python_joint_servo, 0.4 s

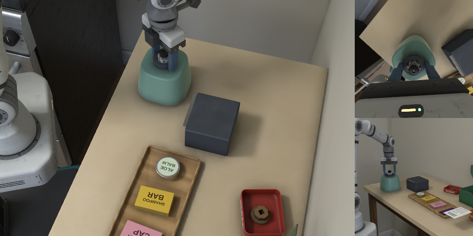R joints -2 7 109 0 64 -26, 493 13 116, 0 0 -100, 46 -89 0, 57. Torso joints 385. Camera 347 -834 1077, 12 56 -82, 98 -20 0
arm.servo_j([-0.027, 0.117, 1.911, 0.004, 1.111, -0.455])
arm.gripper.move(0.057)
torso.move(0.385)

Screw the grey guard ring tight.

arm.servo_j([-0.029, 0.117, 1.912, 0.000, 1.109, 0.442])
arm.gripper.move(0.048)
